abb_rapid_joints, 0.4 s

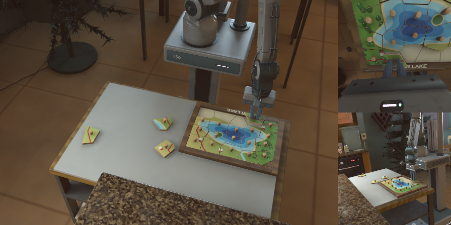R joints -58 38 -16 119 24 25 20, 368 307 843, 0 0 -100, 7 -100 0, 11. Torso joints 543. Base. Camera 1381 305 1864, -66 -22 -72, -32 95 0
MoveAbsJ [-58.5,38.4,-16.3,119.4,24.0,25.1,19.8], vmax, fine, tool0;
g_MoveTo 11.0;
Set_torso [542.5];
Set_base [0.0,0.0,0.0];

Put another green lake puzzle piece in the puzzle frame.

MoveAbsJ [-58.2,38.8,-16.1,119.4,24.1,24.7,19.6], vmax, fine, tool0;
g_MoveTo 0.0;
Set_base [0.1,0.0,0.0];
